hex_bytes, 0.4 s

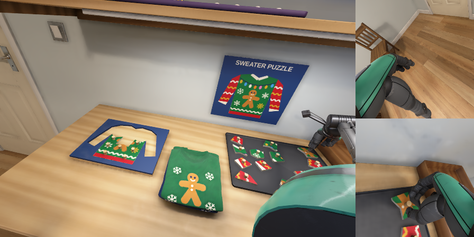R 675 447 504, 0 100 0, 78 0 63, 22, tips 15 28 124, 24 65 126, 6 65 125, -10 40 66, -21 39 59. L -563 329 -186, 0 100 1, 85 0 -53, 96, tips 15 12 123, 21 -106 124, 4 -106 125, -13 -107 122, -28 -104 102. Base. Head -34 27. Camera 495, 5 56 83, 100 -8 0

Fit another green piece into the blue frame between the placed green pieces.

80580E8D3800800800CAF80280D8008047E48048007ED800800800800800800800800800800800800800000800800800800800800800800800800800800800800800800800800800800
